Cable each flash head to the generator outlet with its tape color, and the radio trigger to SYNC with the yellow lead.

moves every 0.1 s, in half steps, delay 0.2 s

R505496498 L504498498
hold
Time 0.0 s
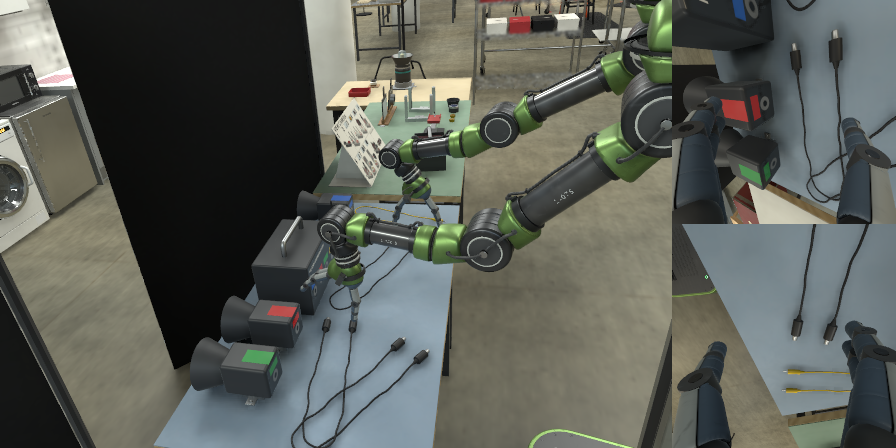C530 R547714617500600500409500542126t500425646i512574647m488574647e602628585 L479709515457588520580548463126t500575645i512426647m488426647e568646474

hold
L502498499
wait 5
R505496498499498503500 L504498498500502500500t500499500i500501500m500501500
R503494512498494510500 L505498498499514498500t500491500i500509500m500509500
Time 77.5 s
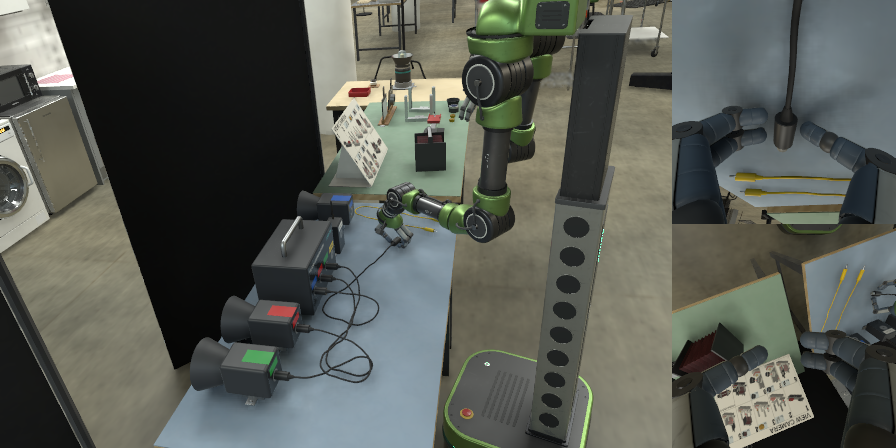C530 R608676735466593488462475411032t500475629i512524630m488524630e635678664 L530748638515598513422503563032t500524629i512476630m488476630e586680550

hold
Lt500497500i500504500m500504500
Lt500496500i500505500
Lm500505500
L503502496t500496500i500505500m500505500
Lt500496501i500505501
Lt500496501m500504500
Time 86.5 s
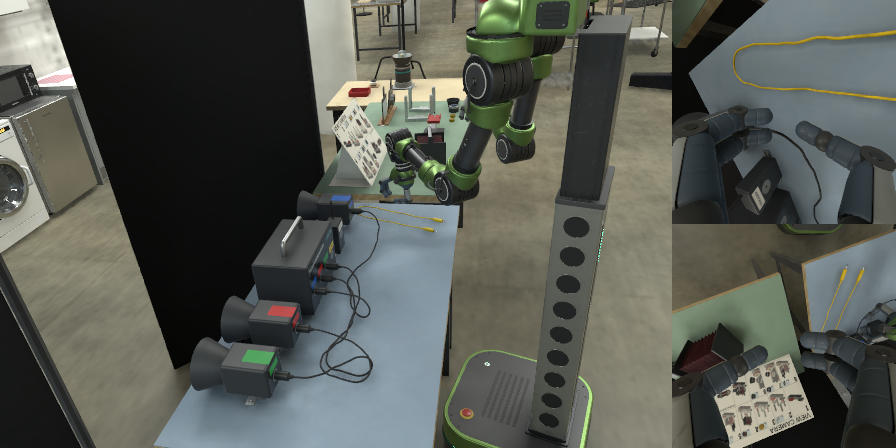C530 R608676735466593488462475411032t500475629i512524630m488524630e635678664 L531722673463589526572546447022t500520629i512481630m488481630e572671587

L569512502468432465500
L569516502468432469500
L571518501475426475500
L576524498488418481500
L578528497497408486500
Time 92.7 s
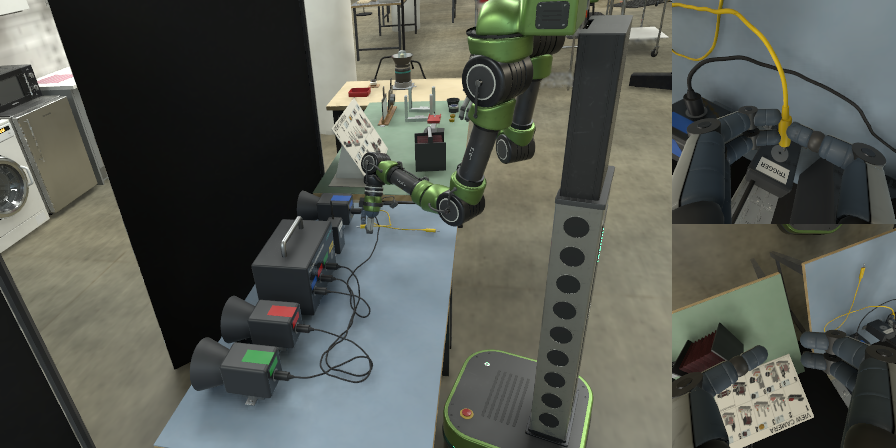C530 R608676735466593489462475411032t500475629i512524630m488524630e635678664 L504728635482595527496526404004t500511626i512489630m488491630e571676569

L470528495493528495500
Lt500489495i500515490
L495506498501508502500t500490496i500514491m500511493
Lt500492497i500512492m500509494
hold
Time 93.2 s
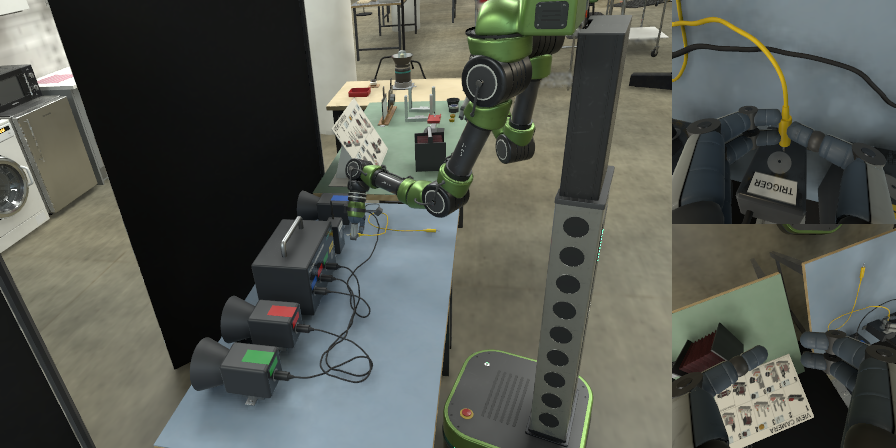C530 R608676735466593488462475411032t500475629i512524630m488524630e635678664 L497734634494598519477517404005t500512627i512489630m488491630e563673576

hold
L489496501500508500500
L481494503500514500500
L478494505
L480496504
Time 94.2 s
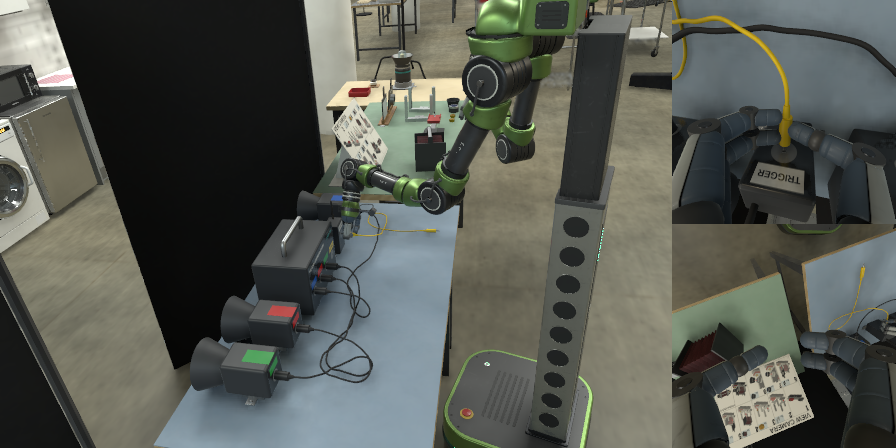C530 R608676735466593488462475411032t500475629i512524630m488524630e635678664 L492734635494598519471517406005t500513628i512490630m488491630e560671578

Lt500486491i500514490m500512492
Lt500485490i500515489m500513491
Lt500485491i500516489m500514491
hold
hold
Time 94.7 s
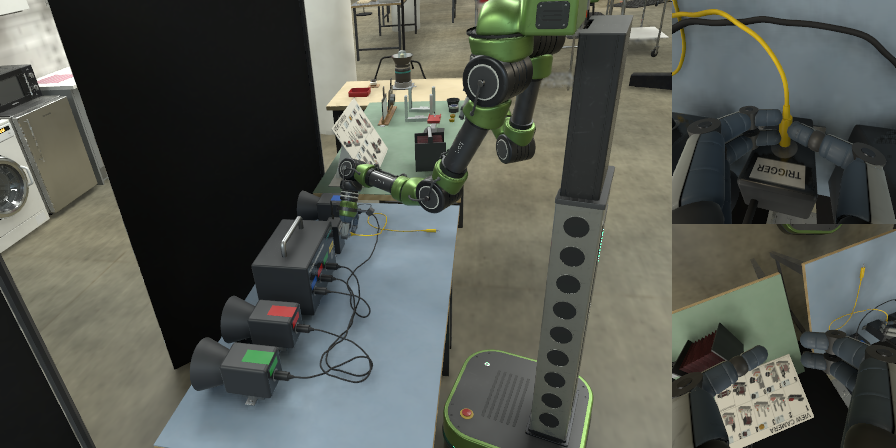C530 R608676735466593488462475411032t500475629i512524630m488524630e635678664 L490734636494598519471517406005t500512627i512490630m488491630e558670579

L491498500t500482489i500518488m500516490
L483500502t500482488i500518487m500517489
L480498504
L475498504
L475500504i500519487m500517488
L477500503t500483489
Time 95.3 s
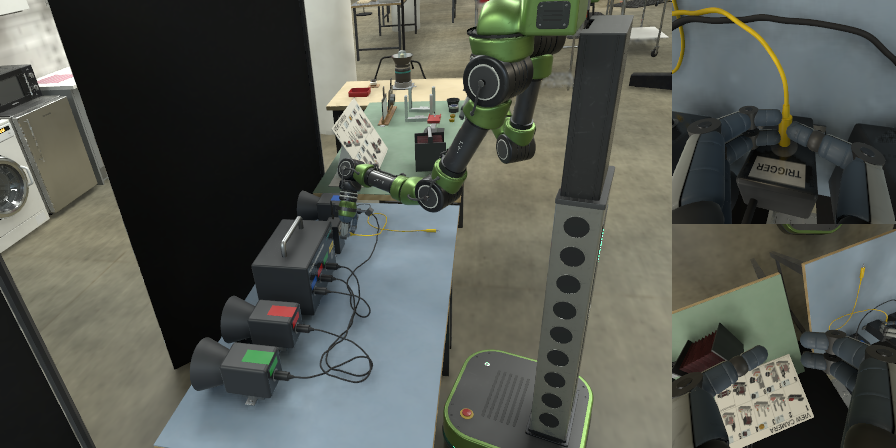C530 R608676735466593489462475411032t500475629i512524630m488524630e635678664 L489734636494598519471517406004t500511626i512490630m488491630e557670580

L478500505t500482486i500518489m500517489
L480500504
L486500503
L494500501
L499500498
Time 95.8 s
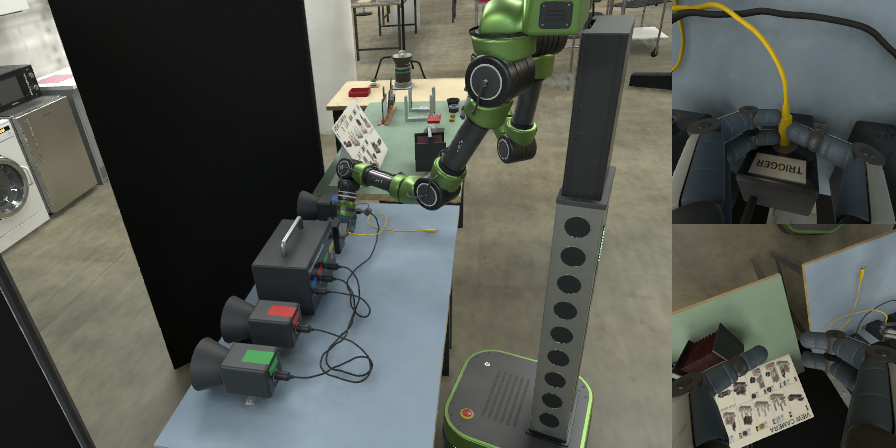C530 R609676735466593489462475411032t500475629i512524630m488524630e635678664 L489734636495598519471517406004t500510626i512489630m488491630e556669581

L504500498
hold
hold
hold
Lt500486491i500514492m500513492
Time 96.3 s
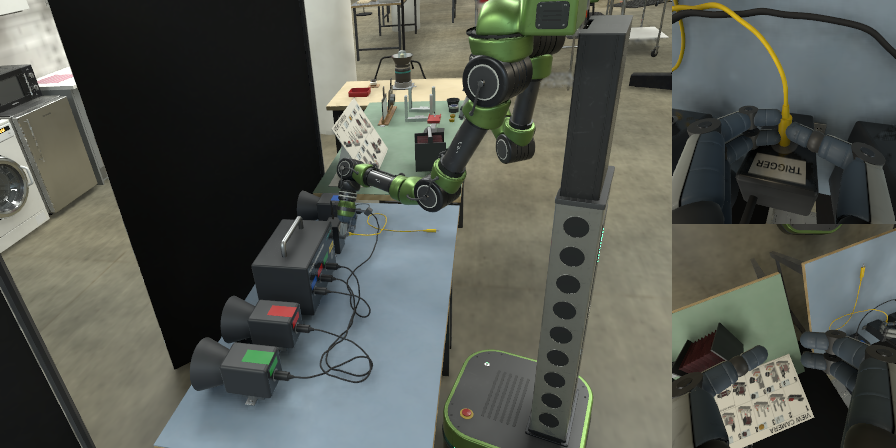C530 R607676735466593488462475411032t500475629i512524630m488524630e635678664 L489734636494598520471517406004t500510625i512489630m488491630e557670580

L499500498t500495498i500505498m500505498
Lt500501500i500499500m500499500
L499496498t500502500i500499500m500498500
L510478497500498500500t500503499i500498499m500497499
L521456493503492501500t500504500i500497500m500496500
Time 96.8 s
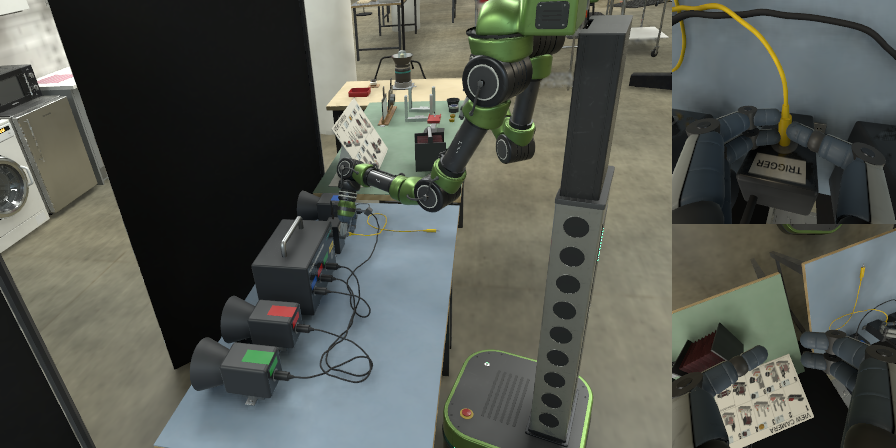C530 R608676735466593489462475411032t500475629i512524630m488524630e635678664 L489733636494598520471517406005t500511626i512488631m488490631e557670580

L537438492507478505500t500507502i500493500m500492500
L548434493515462512500t500505503
L557440497526452520500t500504503i500496500
L563448499538446525500
L567460503545442521500
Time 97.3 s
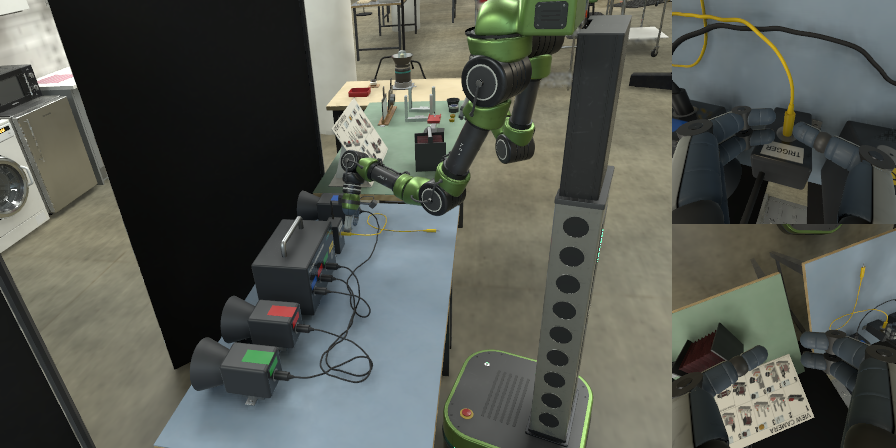C530 R608676735466593488462475411032t500475629i512524630m488524630e635678664 L493725636489597522480520404019t500518627i512482631m488483630e562672577

L568468505549436515500
L570476508549430503500
L568482509548424493500
L566486513547422482500t500501500
L563490512542420473500
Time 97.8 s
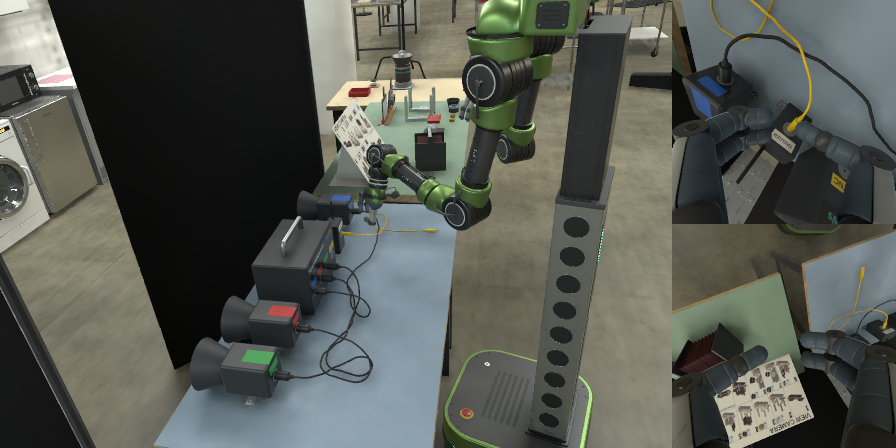C530 R608676735466593488462475411032t500475629i512524630m488524630e635678664 L506717637463584539516547413022t500520629i512481631m488481631e576678564

L561494513539418466500
L559498514530418459500
L558498515523420454500
L558500515515422451500
L557504518507424449500
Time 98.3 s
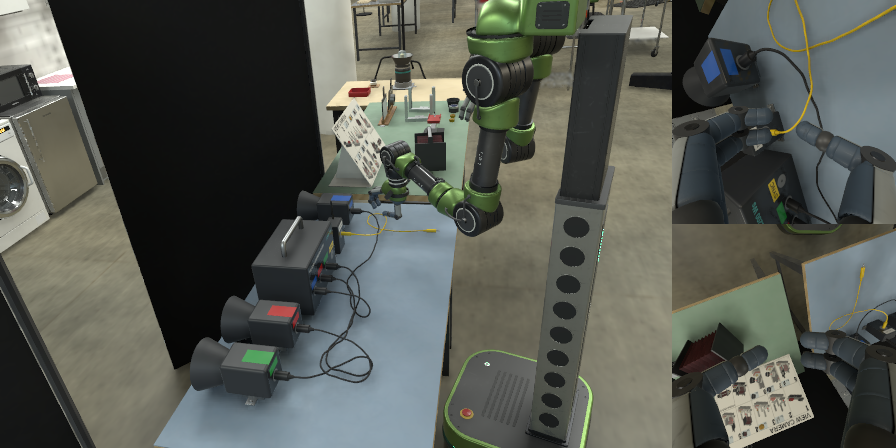C530 R608676735466593488462475411032t500475629i512524630m488524630e635678664 L519715640454580539565560454023t500521629i512481631m488481631e581679558

L557506518500428448500
L559508518489432449500
L560512520481436451500
L561514522471442454500
L561518522467446459500
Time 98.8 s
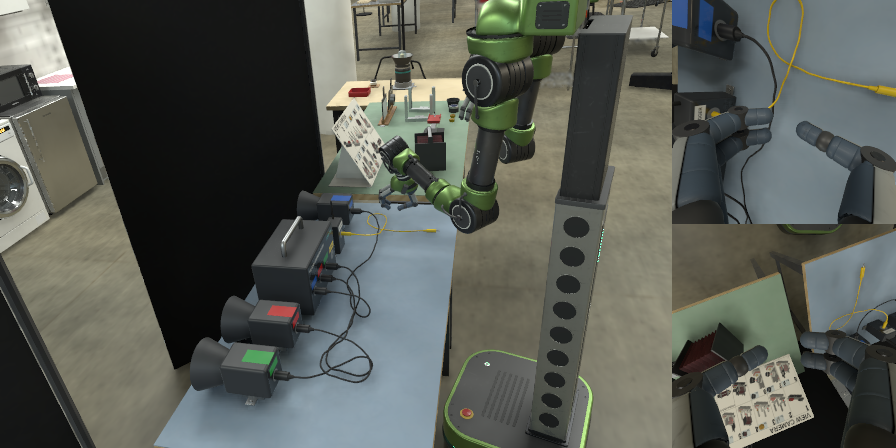C530 R608676735466593489462475411032t500475629i512524630m488524630e635678664 L531716644468592521595532500023t500521629i512481631m488481631e578679562

L564522523465444464500
L566526522469438471500
L568532521480426479500
L568540521491416487500
L566548517501408493500
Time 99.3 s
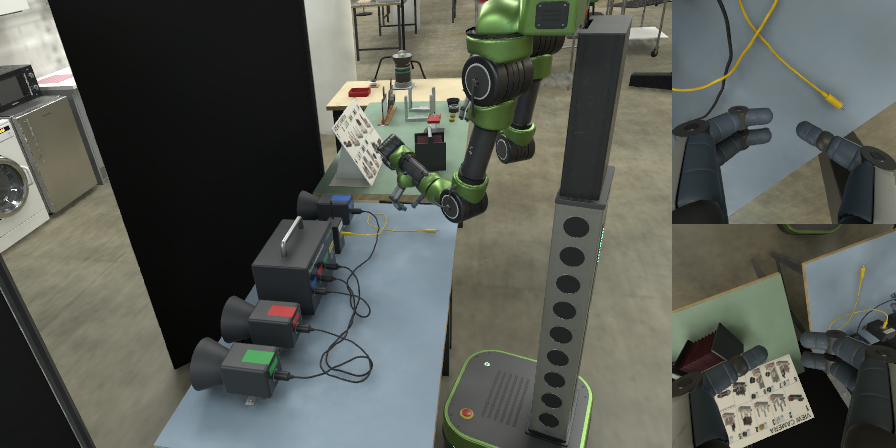C530 R608676735466593488462475411032t500475629i512524630m488524630e635678664 L544720649493599491593510536023t500521629i512481631m488481631e574676573

L560554516504406495500
L549556512505410497500
L540556511504420500500
L526554507504432500500
L515548503504446500500
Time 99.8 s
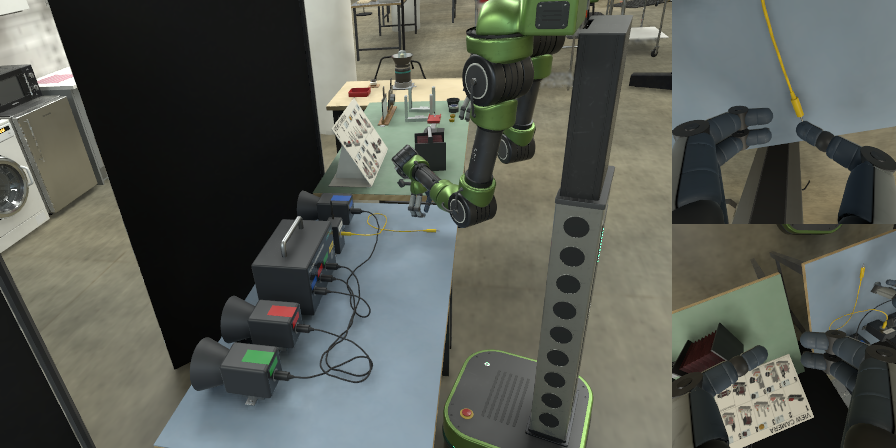C530 R608676735466593489462475411032t500475629i512524630m488524630e635678664 L557730653507599488554506584023t500521629i512481631m488481631e579678566

L508532498504466500500
L504516498
hold
hold
hold
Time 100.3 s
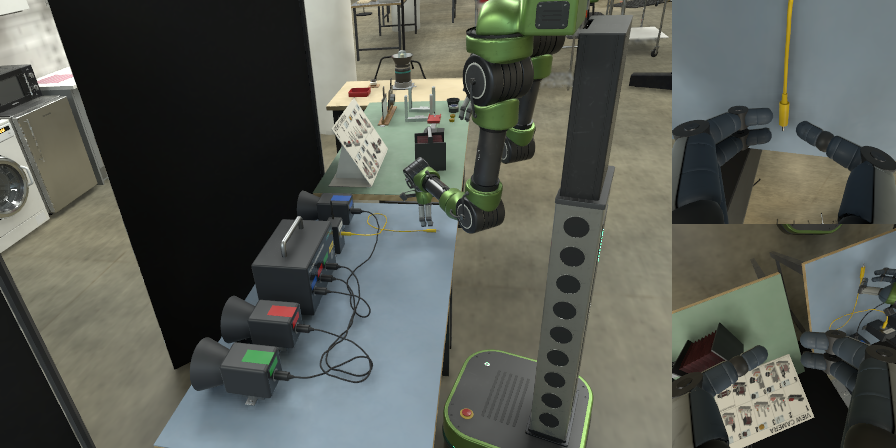C530 R608676735466593488462475411032t500475629i512524630m488524630e635678664 L561739654510599493522504597023t500521629i512481631m488481631e583679560

L503514494498496501500
L506530490498492501500
L508540489498492501500
L505542493500494500500
L503536494
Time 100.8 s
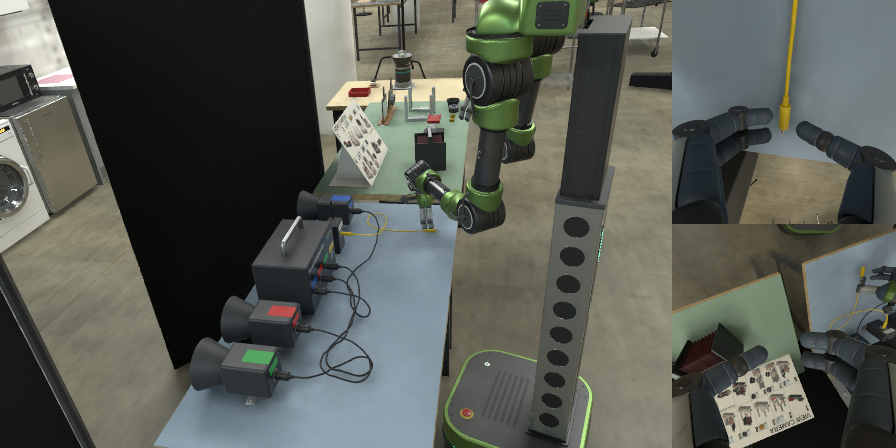C530 R608676735466593488462475411032t500475629i512524630m488524630e635678664 L561742654510599493519505598023t500521629i512481631m488481631e583679560

L503528496
L501516497
L501508497
hold
Lt500501502
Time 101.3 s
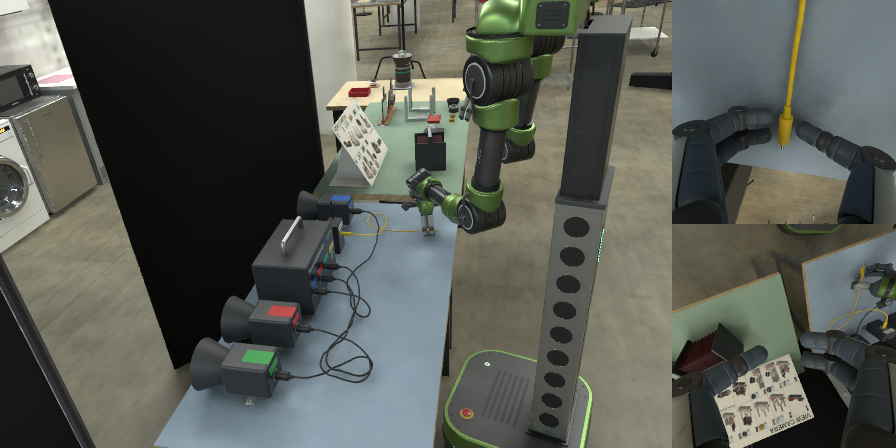C530 R608676735466593488462475411032t500475629i512524630m488524630e635678664 L562748653511599493517505598022t500520628i512481631m488481631e583679560

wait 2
L502506495t500496501i500505500m500505500
L500508496
Lt500496501i500505500m500505500
L501508493t500496501i500505500m500505500
L501508493t500497501i500505500m500505500
L501504493t500497501i500505500m500505500
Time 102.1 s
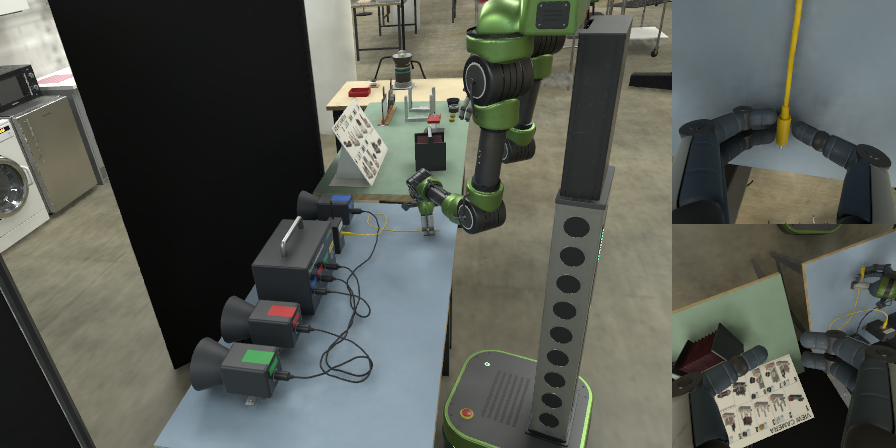C530 R608676735466593488462475411032t500475629i512524630m488524630e635678664 L562748654510599494517504598013t500515628i512486631m488485631e583679560

L501488493500506500500t500501501i500501500m500500499
L500468491500516500500t500494497i500505497m500505497
L493446488500534500500t500486490i500510493m500510493
L483428482500554500500t500482486i500514491m500514492
L471424470498574501500
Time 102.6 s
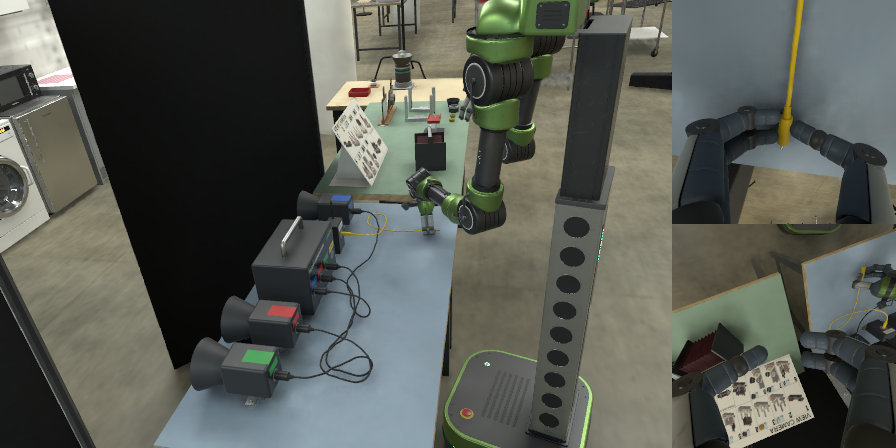C530 R608676735466593488462475411032t500475629i512524630m488524630e635678664 L562747653510599494520504598009t500514629i512488631m488488630e583679559

L458426459498588501500t500485490i500515492
L446432449500596500500t500486492i500515491m500514492
L437442441500598500500
L432450436505592504500t500487492
L431458433510584511500
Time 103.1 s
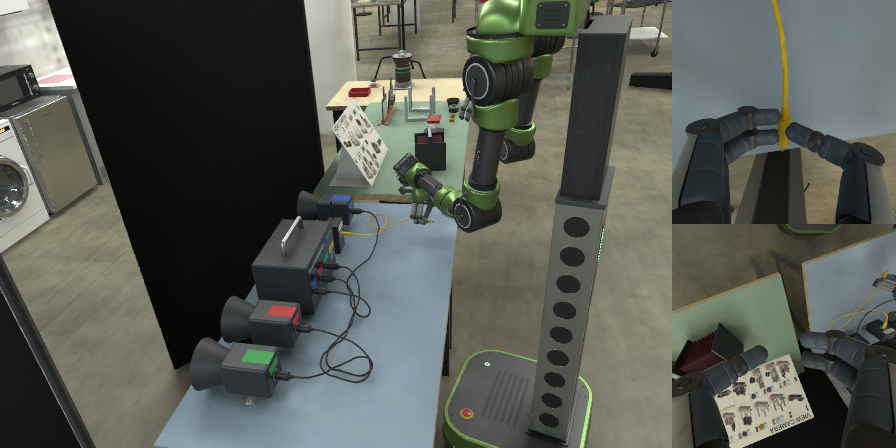C530 R608676735466593488462475411032t500475629i512524630m488524630e635678664 L555732647505599489564505576004t500510625i512488631m488489630e580679562

L432466432521570523500
L434474431530560532500
L437482432531554542500
L439486435527556547500
L440488441518560551500
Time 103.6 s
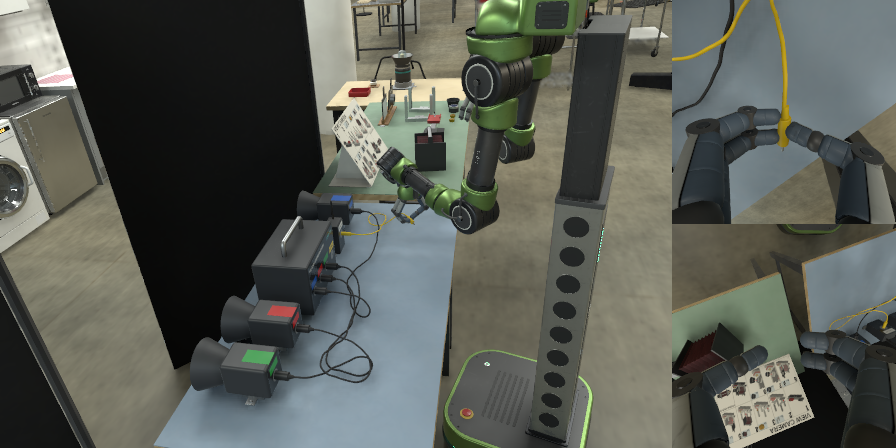C530 R608676735466593488462475411032t500475629i512524630m488524630e635678664 L541724634490600501595509530004t500510626i512488631m488489630e580679559

L442492445507566553500
L444494450498572553500t500487492i500516489
L447498451489576551500
L448498453480578547500
L449500455471580544500
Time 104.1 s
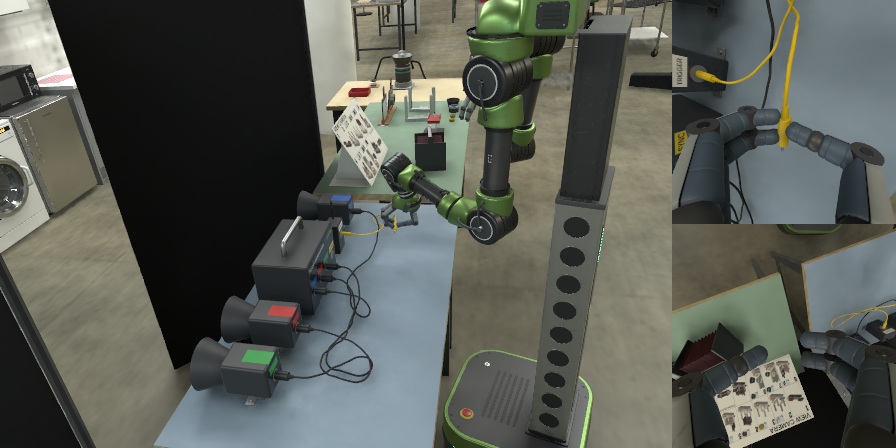C530 R608676735466593488462475411032t500475629i512524630m488524630e635678664 L527722623463590524591540491004t500510626i512488630m488489630e589680548

L448502457463582537500
L446504458458584531500t500487493m500514491
L442506458452582521500
L439508457447580512500
L435512458445574502500
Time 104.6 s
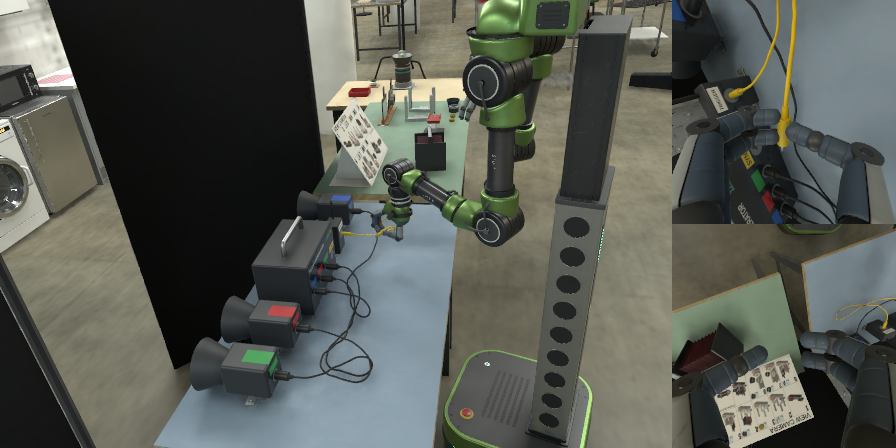C530 R608676735466593489462475411032t500475629i512524630m488524630e635678664 L516722614454582532555555437004t500510626i512488630m488489630e591680546

L430516458444570493500
L427524460447562481500
L424528463450556470500
L429532472458550468500
L437534479469544471500
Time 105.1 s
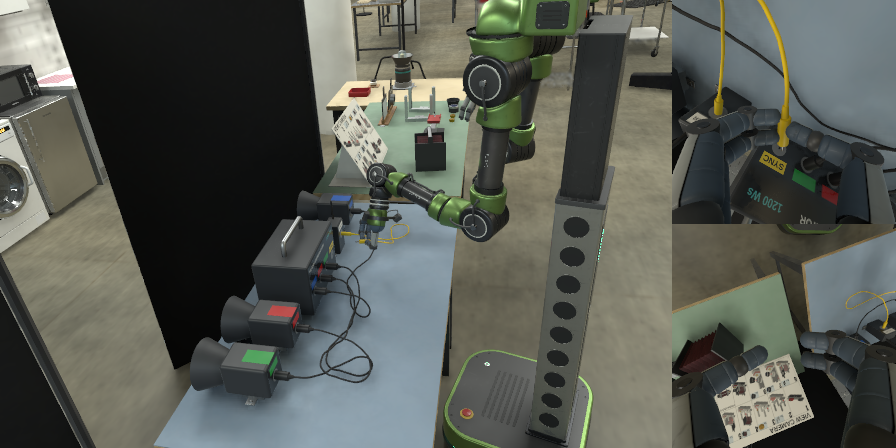C530 R608676735466593489462475411032t500475629i512524630m488524630e635678664 L501726605471594519507522403004t500510626i512488630m488489630e579679557

L452536487482540483500
L464532492491536491500
hold
L492510497t500489495m500513492
L497502499501504502500t500493497i500513491m500511493
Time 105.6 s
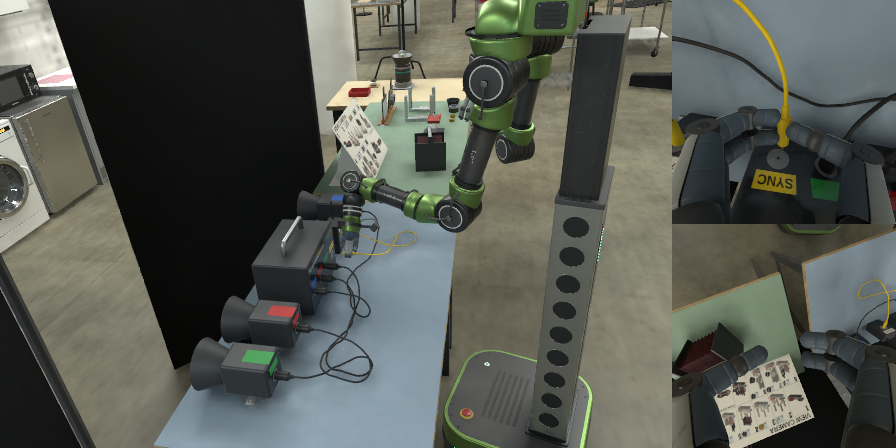C530 R608676735466593488462475411032t500475629i512524630m488524630e635678664 L490733602490599507479505402004t500510626i512488630m488489630e568677563

Lt500493498m500510494
Lt500492496
Lt500491495i500512492
hold
hold
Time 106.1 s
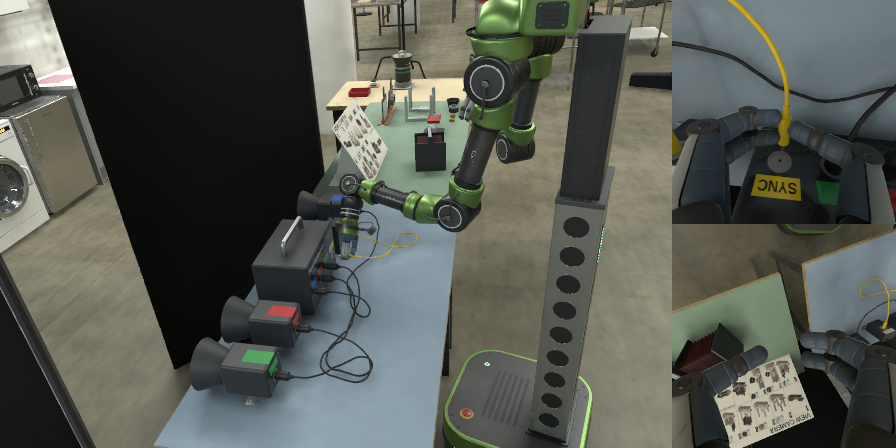C530 R608676735466593488462475411032t500475629i512524630m488524630e635678664 L489734602490599508476505403006t500512628i512489630m488490630e568677563

L491496500500502500500
L482496505500506500500
L478496505
L480498504
L483498502
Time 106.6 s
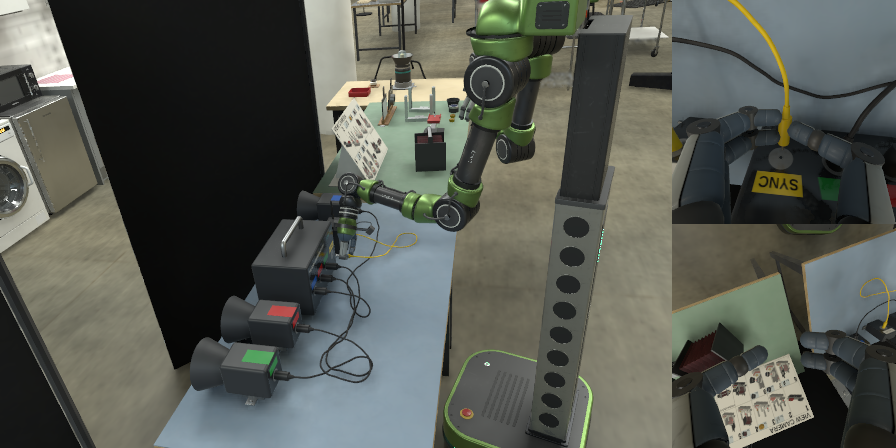C530 R608676735466593489462475411032t500475629i512524630m488524630e635678664 L487734602490599508474505404006t500512628i512489630m488490630e567676564

L486498503
L486498503
L486498503t500489494m500510494
Lt500490494i500511493
Lt500488492i500512492m500511493
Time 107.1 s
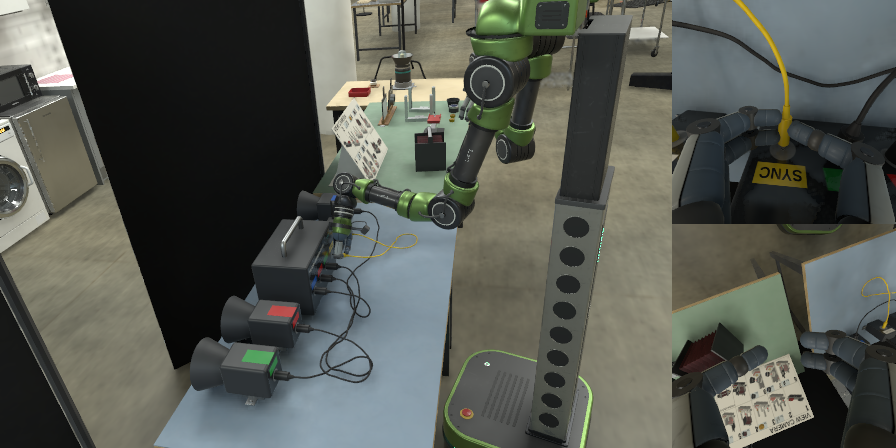C530 R608676735466593489462475411032t500475629i512524630m488524630e635678664 L484734603490599508474505404006t500512628i512489630m488490630e564676566

Lt500486491i500513491m500512492
L497498499t500485490i500515490m500514491
hold
hold
L491498500t500483488i500517489m500516490
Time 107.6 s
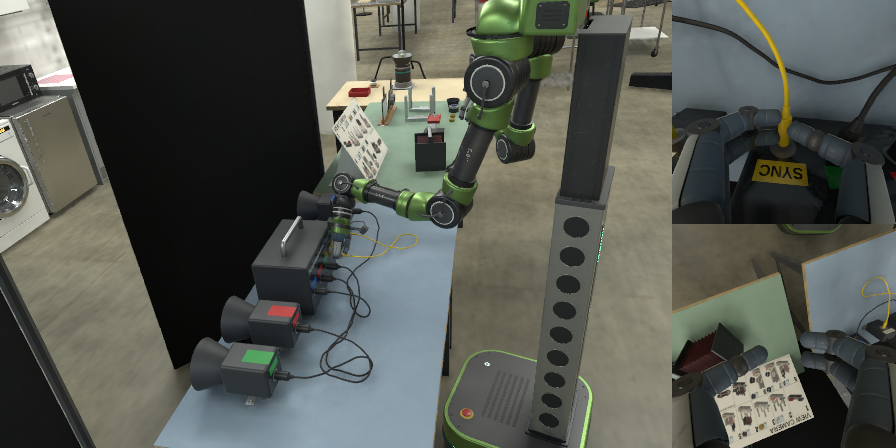C530 R608676735466593488462475411032t500475629i512524630m488524630e635678664 L483734603490599508474505404005t500511628i512489629m488490630e563675566

L483498502t500482487i500518488m500517489
L480498504
L477498503
L478498505
L480498504t500483489
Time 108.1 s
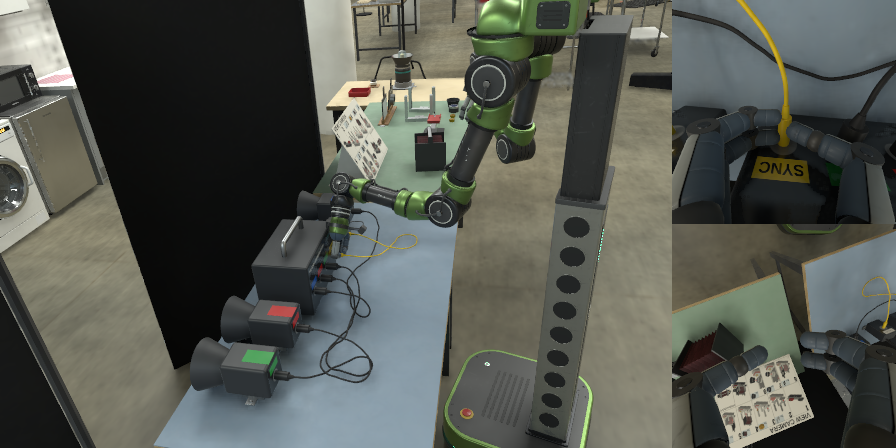C530 R608676735466593489462475411032t500475629i512524630m488524630e635678664 L481734604491599508474505404004t500511626i512489629m488490630e562675567

L480498504t500481486i500517490
hold
L488498502
L494498501
L499500498
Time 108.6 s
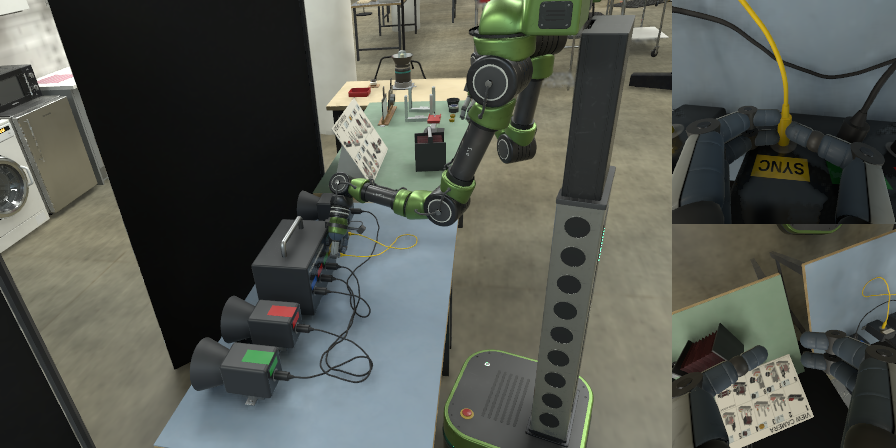C530 R608676735466593489462475411032t500475629i512524630m488524630e635678664 L481734604491599508474505404004t500510626i512489630m488490630e561674567

L504500498
L504500498
hold
hold
hold
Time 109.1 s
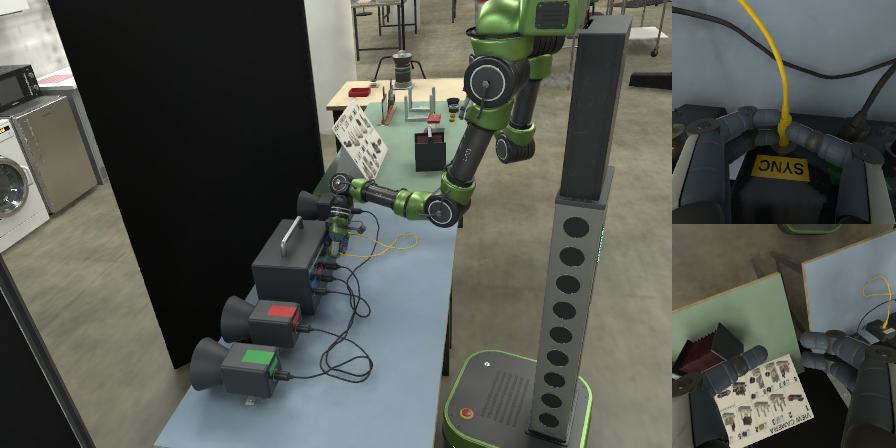C530 R607676735466593488462475411032t500475629i512524630m488524630e635678664 L481734604490599508474505404004t500510626i512489630m488490630e562675567

Lt500491494i500510495m500509495
L499500498t500501500i500501500m500501500
Lt500501500i500499500m500499500
L501496497t500502500i500498500m500497500
L511476494t500503500i500497500m500496500
L523450492501500502500t500506501i500494500m500492500
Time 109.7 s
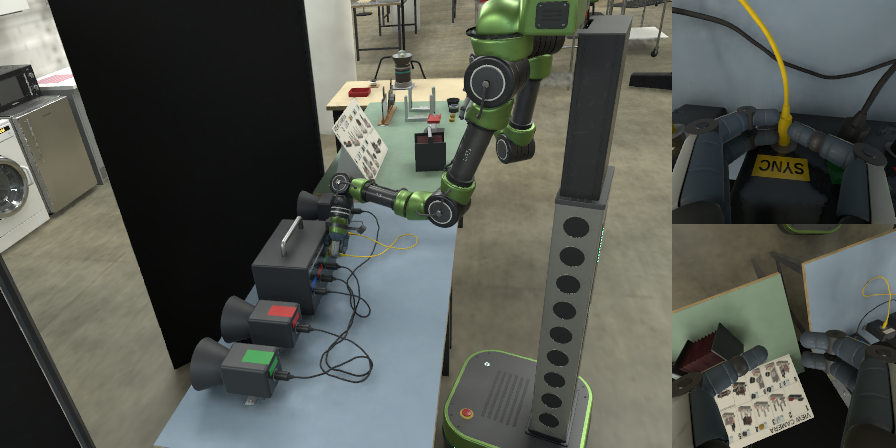C530 R608676735466593489462475411032t500475629i512524630m488524630e635678664 L481733604490599508474505404008t500512626i512487631m488488631e562675567

L542420489505500504500t500506502i500494500
L560400484509500509500t500505502
L583390477512500514500t500503502m500498500
L600386472516502521500
L617394468520504526500t500501501
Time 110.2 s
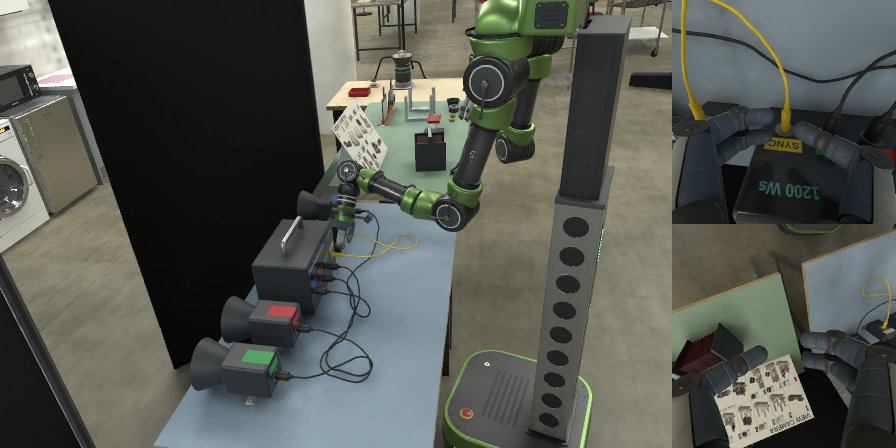C530 R608676735466593488462475411032t500475629i512524630m488524630e635678664 L488720602487599511473507404021t500519628i512481631m488481631e568677564

L626406465521504527500
L628428464522500525500
L620450466521496523500
L598480471518494517500
L570504479516492514500
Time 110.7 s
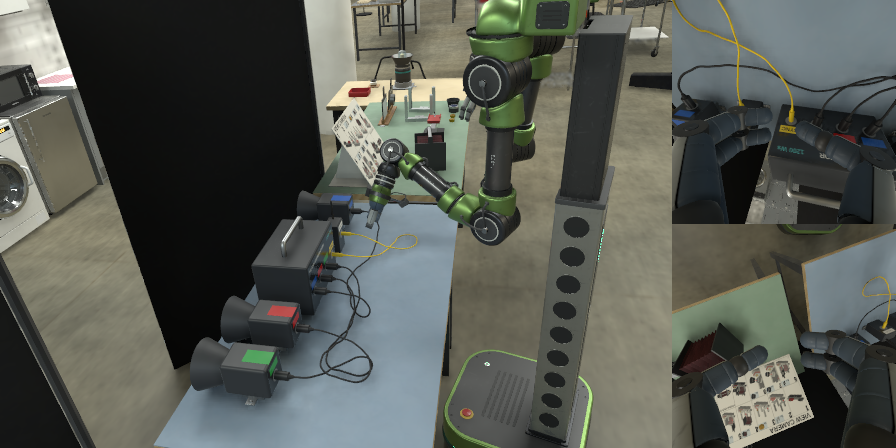C530 R608676735466593488462475411032t500475629i512524630m488524630e635678664 L514700596468591525470516406023t500520629i512480631m488480631e594679543

L540512486511494508500
L519510492
hold
hold
L502500499
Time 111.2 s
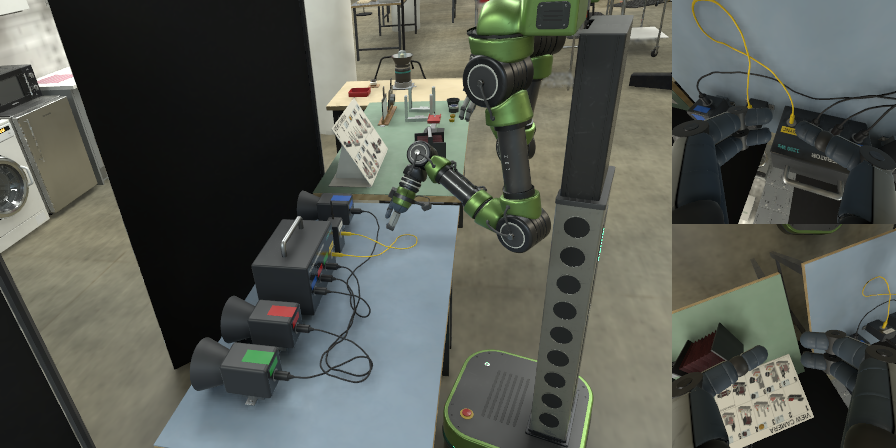C530 R608676735466593489462475411032t500475629i512524630m488524630e635678665 L523701593462587531473521406023t500520629i512480631m488480631e603677532

hold
hold
hold
hold
hold
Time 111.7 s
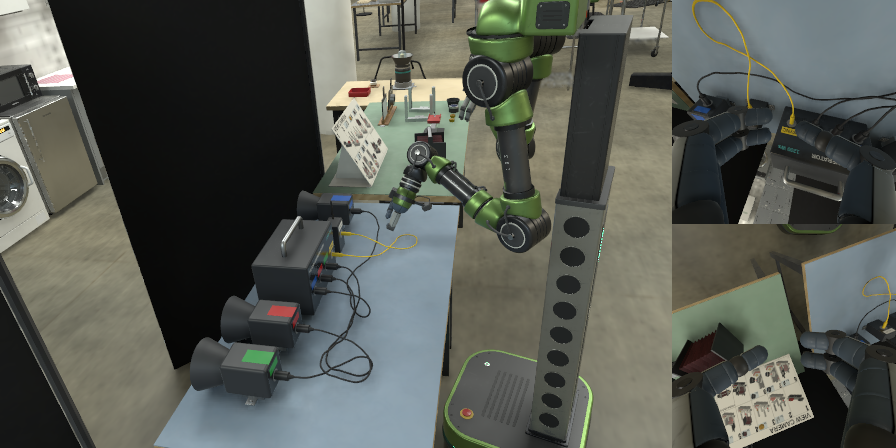C530 R608676735466593489462475411032t500475629i512524630m488524630e635678664 L523701593462587531473521406023t500520629i512480631m488480631e603677532

hold
hold
hold
hold
hold
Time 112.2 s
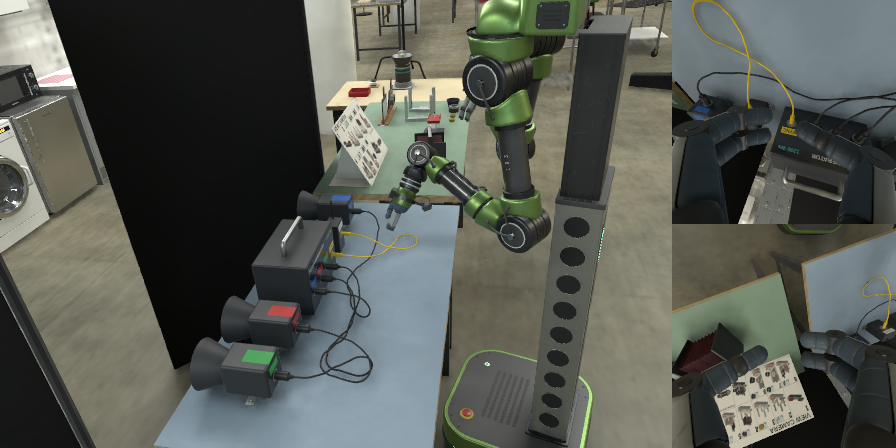C530 R608676735466593489462475411032t500475629i512524630m488524630e635678664 L523701593462587531473521406023t500520629i512480631m488480631e603677532

done
